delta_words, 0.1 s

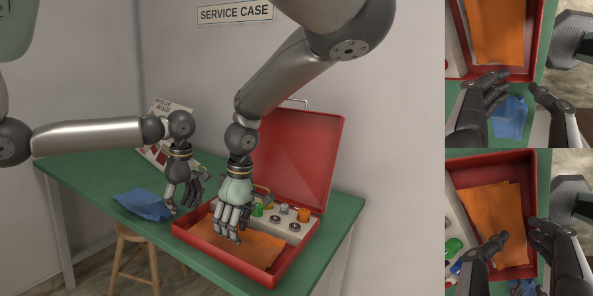R 44 401 580, -1 100 -1, -63 -2 -78, 33, tips 0 -26 145, 23 25 146, 0 25 146, -23 25 146. L -102 398 682, -1 100 1, -63 0 -77, 33, tips 0 26 145, 23 -24 146, 0 -24 146, -23 -25 147. Base. Camera 481, 1 31 95, 100 -2 0

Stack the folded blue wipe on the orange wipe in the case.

R left 32 near 5 tipnear 1 cw 1 tipleft 1 open 1t500499500i500500500m500500500r500500500 L left 27 away 3 cw 1 open 1t500501500i500500500m500500500r500500500 B500500500
